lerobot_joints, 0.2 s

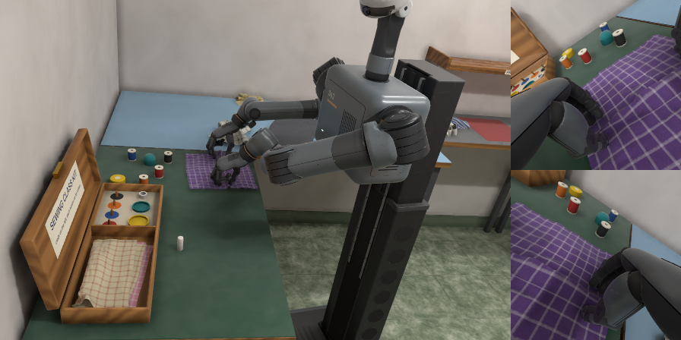R joints -46 38 23 121 57 -46 -1, 310 -508 819, 4 13 -99, 98 -18 1, 31, tips 16 23 124, 26 70 125, 6 70 125, -13 40 67. L joints 68 -15 -103 76 25 -76 118, 337 -318 817, 0 -14 -99, -98 18 -3, 23, tips 17 -26 123, 25 -67 124, 6 -65 124, -13 -41 67. Torso joints 684. Camera 714 984 1625, -31 -82 -48, -95 28 12
{"right_j1.pos": -46.4, "right_j2.pos": 38.2, "right_j3.pos": 23.3, "right_j4.pos": 121.0, "right_j5.pos": 56.7, "right_j6.pos": -46.0, "right_j7.pos": -0.6, "right_grip.pos": 32, "right_thumb_x.pos": 16.4, "right_thumb_y.pos": 22.7, "right_thumb_z.pos": 123.8, "right_index_x.pos": 25.6, "right_index_y.pos": 69.8, "right_index_z.pos": 124.9, "right_middle_x.pos": 5.6, "right_middle_y.pos": 70.3, "right_middle_z.pos": 124.7, "right_ring_x.pos": -13.1, "right_ring_y.pos": 40.2, "right_ring_z.pos": 66.7, "left_j1.pos": 68.2, "left_j2.pos": -15.4, "left_j3.pos": -102.9, "left_j4.pos": 76.3, "left_j5.pos": 25.2, "left_j6.pos": -75.9, "left_j7.pos": 118.3, "left_grip.pos": 24, "left_thumb_x.pos": 16.6, "left_thumb_y.pos": -26.2, "left_thumb_z.pos": 123.4, "left_index_x.pos": 25.3, "left_index_y.pos": -67.0, "left_index_z.pos": 124.3, "left_middle_x.pos": 5.6, "left_middle_y.pos": -65.1, "left_middle_z.pos": 124.2, "left_ring_x.pos": -13.2, "left_ring_y.pos": -40.7, "left_ring_z.pos": 66.5, "t1.pos": 684.3}

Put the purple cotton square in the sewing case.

{"right_j1.pos": -46.4, "right_j2.pos": 38.6, "right_j3.pos": 23.6, "right_j4.pos": 121.1, "right_j5.pos": 56.7, "right_j6.pos": -46.6, "right_j7.pos": -0.2, "right_grip.pos": 37, "right_thumb_x.pos": 16.3, "right_thumb_y.pos": 20.4, "right_thumb_z.pos": 123.9, "right_index_x.pos": 25.6, "right_index_y.pos": 72.7, "right_index_z.pos": 124.9, "right_middle_x.pos": 5.6, "right_middle_y.pos": 73.0, "right_middle_z.pos": 124.6, "right_ring_x.pos": -13.2, "right_ring_y.pos": 40.2, "right_ring_z.pos": 66.8, "left_j1.pos": 68.0, "left_j2.pos": -15.6, "left_j3.pos": -103.1, "left_j4.pos": 75.9, "left_j5.pos": 25.4, "left_j6.pos": -75.5, "left_j7.pos": 118.3, "left_grip.pos": 26, "left_thumb_x.pos": 16.1, "left_thumb_y.pos": -24.9, "left_thumb_z.pos": 123.3, "left_index_x.pos": 25.4, "left_index_y.pos": -67.0, "left_index_z.pos": 124.3, "left_middle_x.pos": 5.6, "left_middle_y.pos": -65.5, "left_middle_z.pos": 124.9, "left_ring_x.pos": -13.2, "left_ring_y.pos": -40.7, "left_ring_z.pos": 66.6, "t1.pos": 684.1}
